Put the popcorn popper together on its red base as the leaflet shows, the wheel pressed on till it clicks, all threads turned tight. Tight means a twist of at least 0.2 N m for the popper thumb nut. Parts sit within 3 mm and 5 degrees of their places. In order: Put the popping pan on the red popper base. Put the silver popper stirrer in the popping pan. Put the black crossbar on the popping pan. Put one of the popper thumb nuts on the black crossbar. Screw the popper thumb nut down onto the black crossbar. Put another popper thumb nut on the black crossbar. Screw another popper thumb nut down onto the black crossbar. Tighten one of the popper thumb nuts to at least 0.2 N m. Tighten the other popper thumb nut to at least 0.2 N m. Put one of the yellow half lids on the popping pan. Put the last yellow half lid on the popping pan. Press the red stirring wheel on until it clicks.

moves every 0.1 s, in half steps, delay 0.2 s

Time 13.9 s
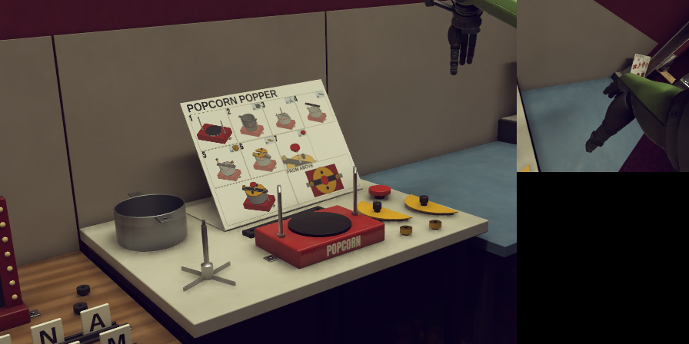C516 R612553645495599510534493594096t515488623i521606624m504606625r487607622e661535574

hold
Rt500499499i500502499
Rt500492497i500509496m500505498r500503499
Rt498485492i500516491m500514492r500510495
Rt499480487i500521486m500516488r500514491
Rt499484487i500518485m500515488r500519485
Ri500508491m500512490
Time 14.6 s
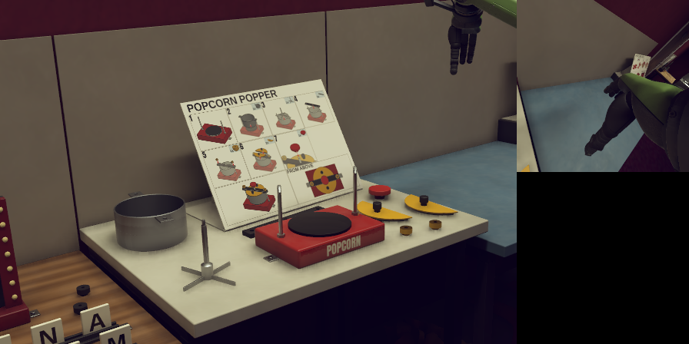C516 R612553645495599510534493594096t514477618i521615620m504616620r487613619e661535574

Rt501496495i500505494r500509493
Ri500502498r500504497
Rt501501501i500500501m500500501r500500501
R507502497501504502500t501508507i500490508m500490508r500490508
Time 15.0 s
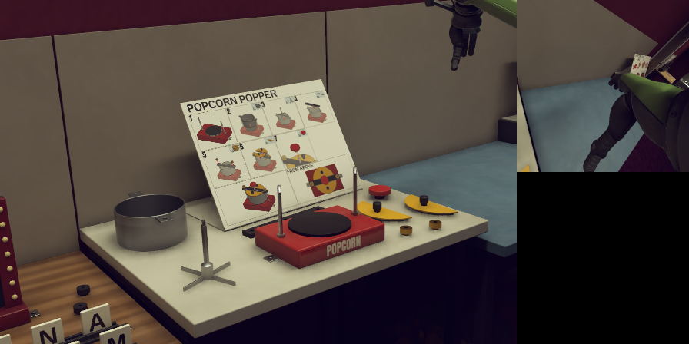C516 R612553645495599510534493594096t514464607i521629607m504630608r487630605e661535574

R518508496501512504500t500512510i500488510m500488510r500487510
R531514491505520507500t500511508i500487509m500487509r500487510
R541516489505528509500t500508505i500488508m500488508r500488508
R548516486507532508500i500488507m500488507r500487507
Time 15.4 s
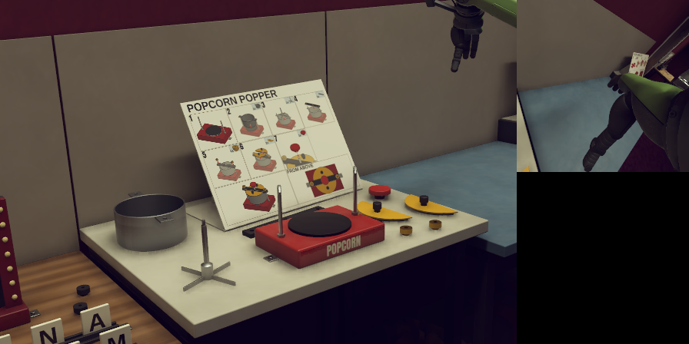C516 R615554645494599511539493592096t515473614i521620616m504620617r487620614e664535573

R550516486508534510500t500503502i500489506m500488505r500486504
R550516486510532509500t500503502i500488504m500488502r500488502
R549514484510532509500t500506503i500489502m500489501r500488500
R549512484512532508500t500508504m500494500r500495500
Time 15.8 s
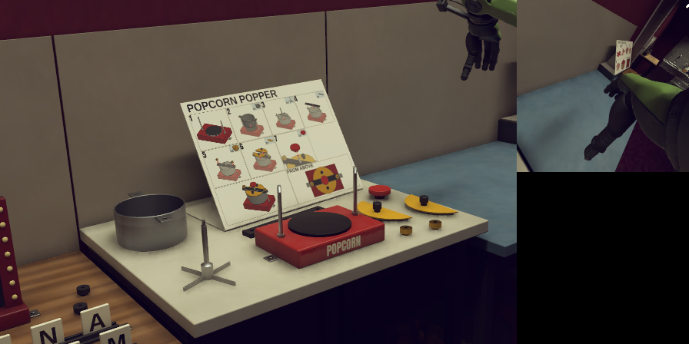C516 R624558642490598518560491580096t515480619i521605624m504605625r487603622e673535571

R549510484514532510500t500512504i500496499m500495500r500495500
R549508484514532510500t500511503i500496500m500495500
R549506482514530508500t500509501
R546502481515530507500t500507500
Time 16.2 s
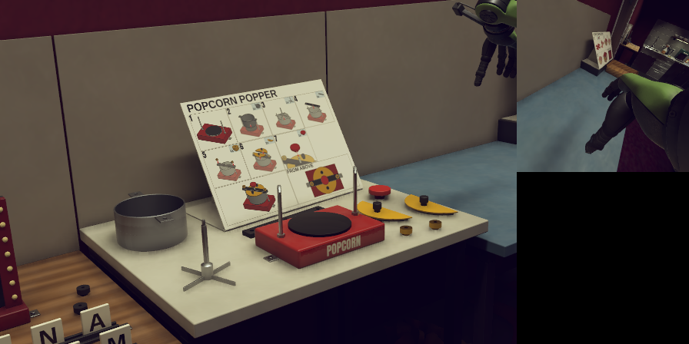C516 R635560639489595530577489563089t515491624i521595625m504596625r487594622e683534569

R546502481516528509500t500506500
R544500481518528508500t500506501i500497500m500498500
R544500479518526508500t500502500i500500499m500499500
R544496479520526508500i500501500m500501500
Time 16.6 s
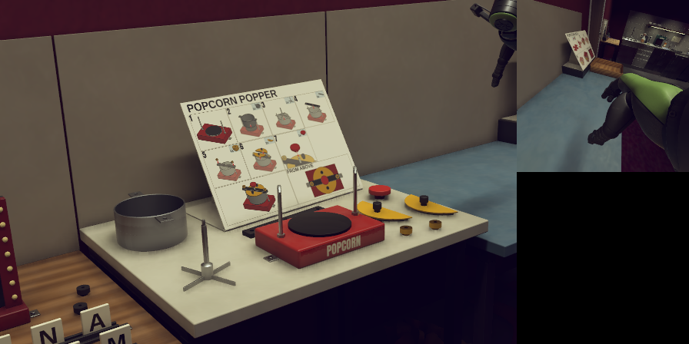C516 R643561637490591541588489546078t515499624i521592626m504592625r487593622e689532568

R543496478520526508500m500501500
R539494479520524508500
R537494480520522508500
R532492482517518506500
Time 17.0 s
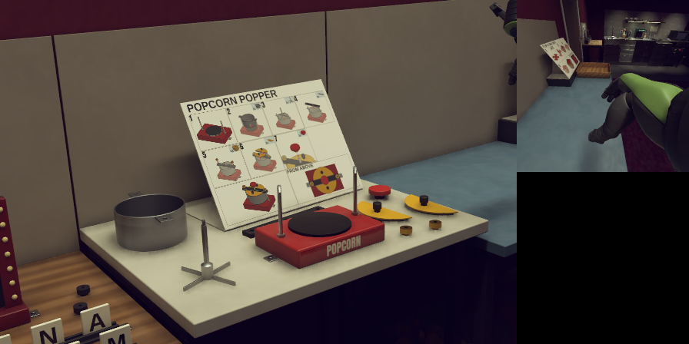C516 R653560633494583555596489527076t515502624i521593625m504592625r487593622e697528567

R524494485515514505500
R514496491510508503500
R505498496503504501500
hold
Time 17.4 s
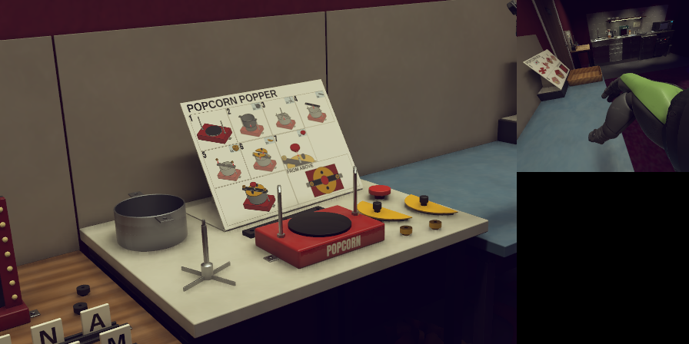C516 R660558630497575566599492513076t515501624i521593626m504592625r487593622e702524566

hold
B500500501
B502500505
B506500514
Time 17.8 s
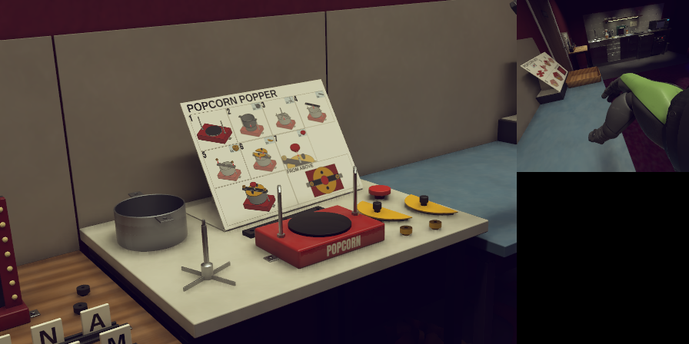C516 R660558629498574567599492511076t515501624i521593626m504592625r487593622e703524566

B511500525
B515500535
B518501544
R496500501 B522501552
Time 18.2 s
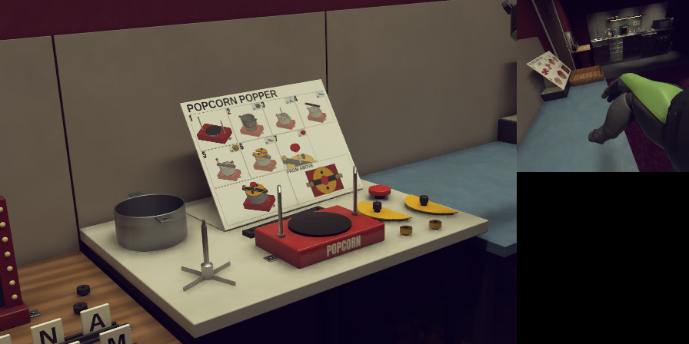C516 R653558631496574567599493515076t515501624i521593626m504592625r487593622e697524569

B525501559
B528502565
R496500500 B530502572
B533502576
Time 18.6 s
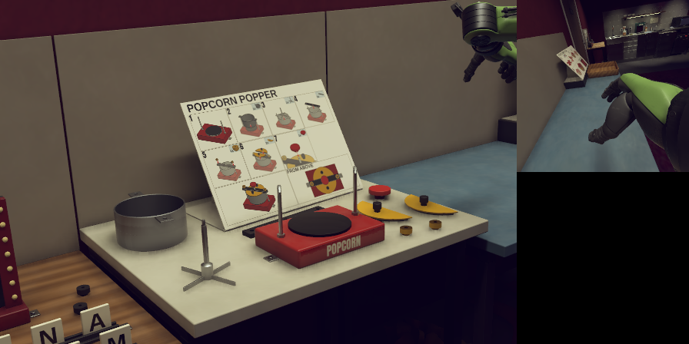C516 R622558635486574565595492529076t515501624i521593626m504592625r487593622e675524581

B535503579
B536503583
B535503583
B535503583
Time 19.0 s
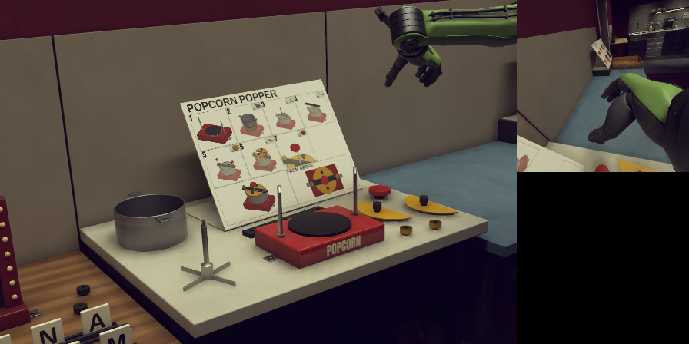C516 R574558633472575560587493549076t515501624i521593626m504592625r487593622e637524591

R501498497 B536503583
B535503580
B533503577
B531502572
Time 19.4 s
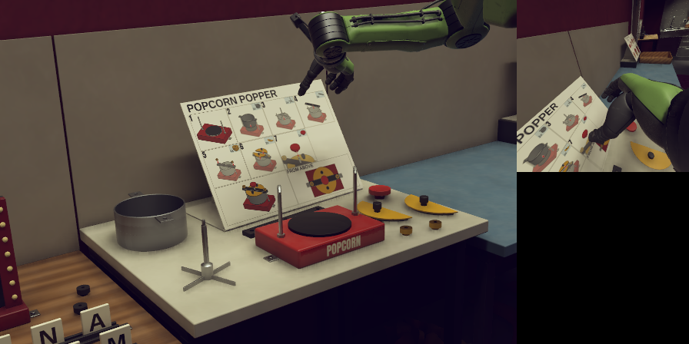C516 R523558618458575552572493569076t515501624i521593626m504592625r487593622e594524593

B529502566
B526502560
B523502554
B519501544
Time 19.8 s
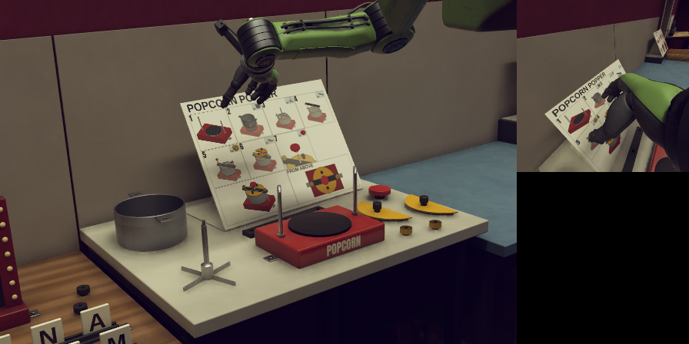C516 R482558596448575542556492583076t515501624i521593626m504592625r487593622e558524586

B515501536
B512501527
R505498502 B508501519
hold
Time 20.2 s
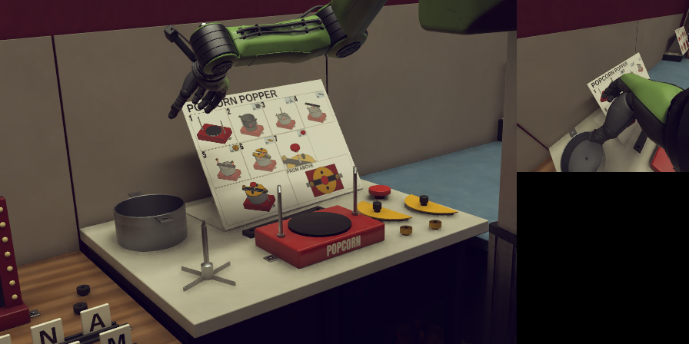C516 R458558576443575534544492589076t515501624i521593626m504592625r487593622e535524578

R503500501
hold
hold
hold
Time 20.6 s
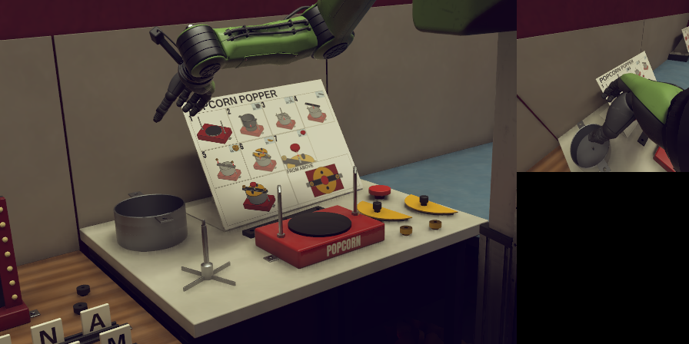C516 R454558572442575533541492591076t515501624i521593626m504592625r487593622e530524576

R499500498
hold
hold
B500500500
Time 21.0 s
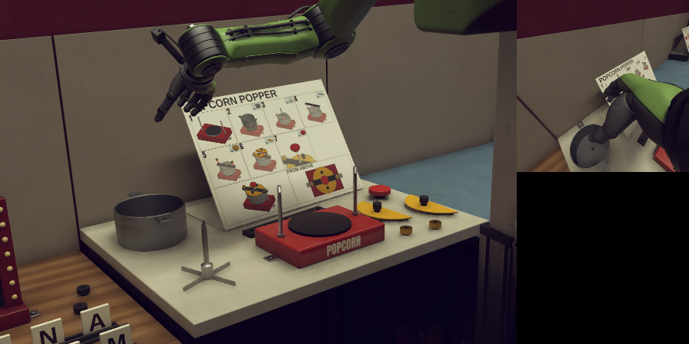C516 R454558572442575533541492591076t515501624i521593626m504592625r487593622e530524576

R500506500e500506500
R499518498e500518500
R499532498e500532500
R500542500e500542500
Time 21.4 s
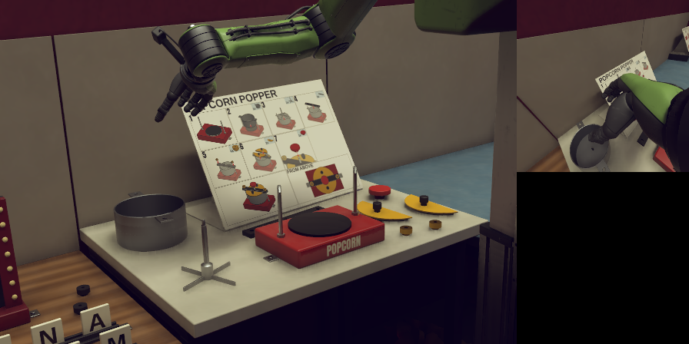C516 R454559572442574533541492591076t515501624i521593626m504592625r487593622e530526576

R500552500e502546499
R500556500e504550499
R499554498e502548499
R499546496e500546500
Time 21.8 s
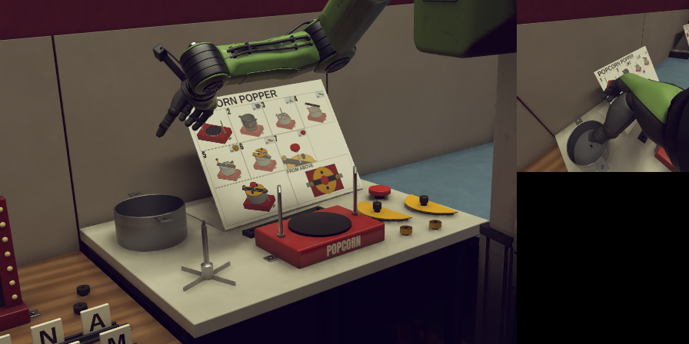C516 R454569572442575532541493591076t515501624i521593626m504592625r487593622e531535576

R501546497e500546500
R499548498e500546500
R499550498e502546499
R499546498e500546500
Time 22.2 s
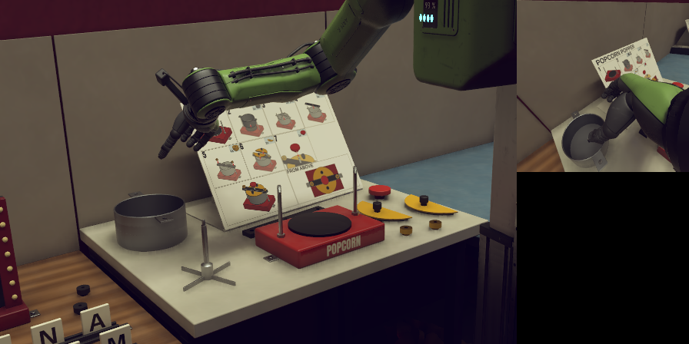C516 R454579572442575532541493591076t515501624i521593626m504592625r487593622e531545576

R499546498e500546500
R499544498e500546500
R499542498e500546500
R499534498e496542501
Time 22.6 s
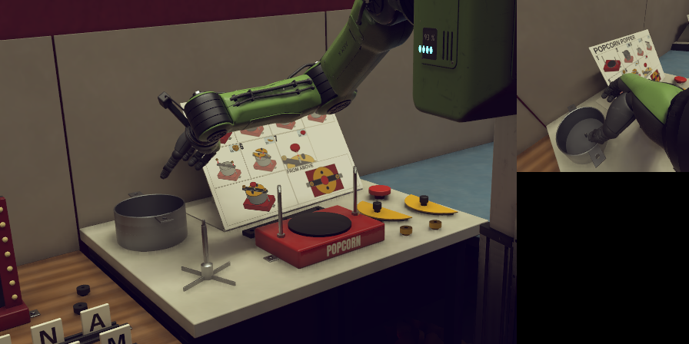C516 R454588572442575532541493591076t515501624i521593626m504592625r487593622e531553576

R499522498e498528501
hold
hold
R490502512501504497500
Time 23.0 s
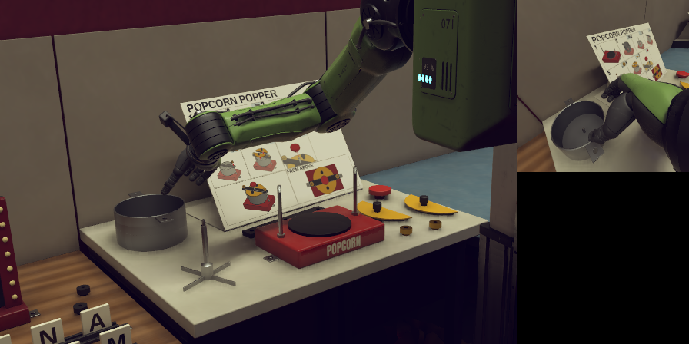C516 R454595572442575532541492591076t515501624i521593626m504592625r487593622e530561576

R476504526502510493500
R463506537500514487500
R458506541499516485500
R458506541496516482500
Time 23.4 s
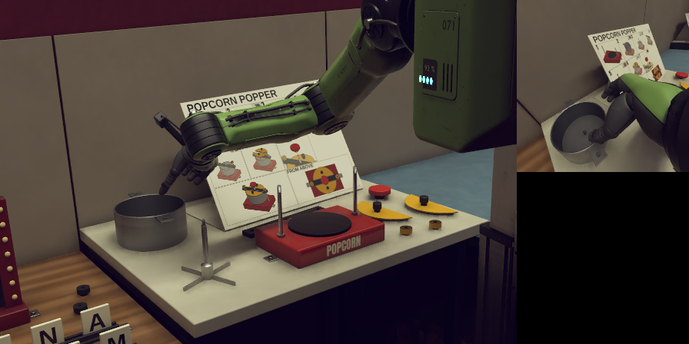C516 R451595575446576535545491589076t515501624i521593626m504592625r487593622e526563573

R460506541493516481500
R464506535489514481500
R466508530486512480500
R470510522483510478500
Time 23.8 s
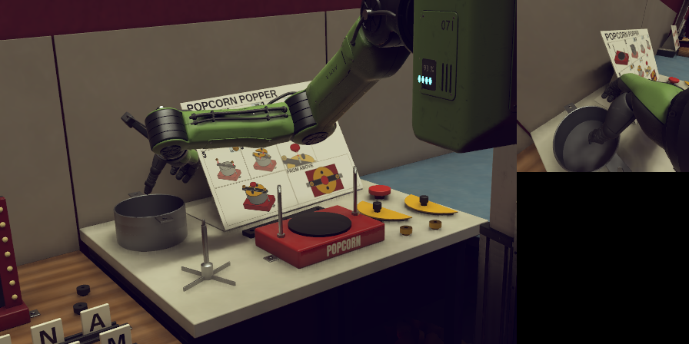C516 R443597583459583537552488584076t515501624i521593626m504592625r487593622e519565568

R474510516482510479500
R477510507480508480500
R478512500477506479500
R480514492475504479500
